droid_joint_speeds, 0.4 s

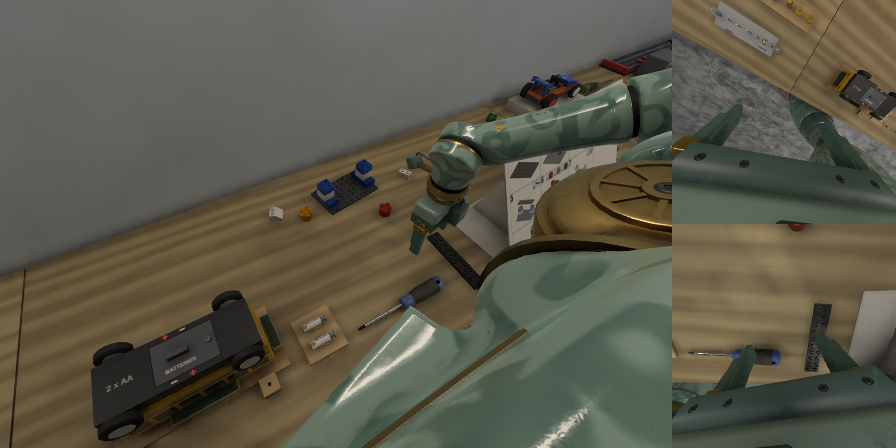R joints 74 101 -103 123 -126 70 8, 254 -469 94, 0 0 -100, -2 -100 0, 83. L joints 3 139 6 110 164 -90 45, 371 375 427, 0 0 -100, 0 -100 0, 110. Torso joints 369. Base. Head -45 50. Camera 110 -54 601, 45 -45 -77, -71 -71 0

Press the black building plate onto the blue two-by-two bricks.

[-0.06, 0.21, -0.17, -0.07, 0.09, -0.30, 0.32, 0.25, 0.00, 0.00, 0.00, 0.00, 0.00, 0.00, 0.00, 0.00, 0.000, 0.000, 0.000, 0.000, 0.00, 0.00]
